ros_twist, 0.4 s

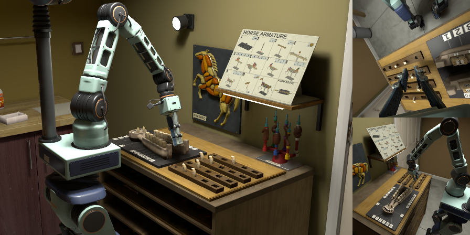R 400 -53 141, -3 -42 -91, 15 90 -42, 23. Base. Camera -711 -1538 767, 57 77 -27, 80 -60 1

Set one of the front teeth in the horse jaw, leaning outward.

twist: {linear: {x: -0.022, y: -0.117, z: -0.093}, angular: {x: -0.10, y: 0.09, z: 0.39}}
gripper: {position: 0.023}
cmd_vel: {linear: {x: 0.000, y: 0.000}, angular: {z: 0.000}}
